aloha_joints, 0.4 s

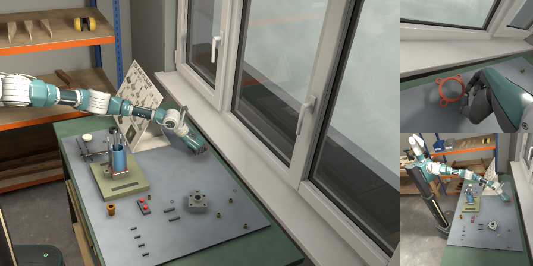R joints 54 43 107 50 -61 -40 20, 243 -850 811, 26 -12 -96, -42 -91 -1, 4, tips 18 32 107, 18 58 109, 6 44 66, -10 40 59, -21 41 53. Torso joints 704. Base. Camera -1251 -705 1920, 83 -8 -56, -6 -100 6
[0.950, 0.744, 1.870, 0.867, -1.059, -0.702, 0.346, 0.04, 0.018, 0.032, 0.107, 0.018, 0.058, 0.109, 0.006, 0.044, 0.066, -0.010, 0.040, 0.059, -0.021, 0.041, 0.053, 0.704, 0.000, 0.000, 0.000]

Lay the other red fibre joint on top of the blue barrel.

[0.965, 0.741, 1.859, 0.887, -1.055, -0.715, 0.333, 0.00, 0.017, 0.035, 0.104, 0.019, 0.052, 0.105, 0.007, 0.045, 0.063, -0.010, 0.041, 0.057, -0.021, 0.041, 0.051, 0.704, 0.000, 0.000, 0.000]
